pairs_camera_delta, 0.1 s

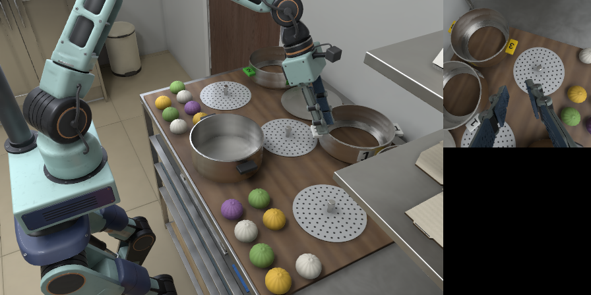R 248 -64 909, 40 82 40, -48 56 -67, 34. Base. Camera 789, -1 -75 -67

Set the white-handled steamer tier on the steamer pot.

position x=+38 y=-3 z=+39 rotation rx=+0.1 ry=+4.3 rz=+0.5 | base forward=+0 left=+0 turn_left=+0.0
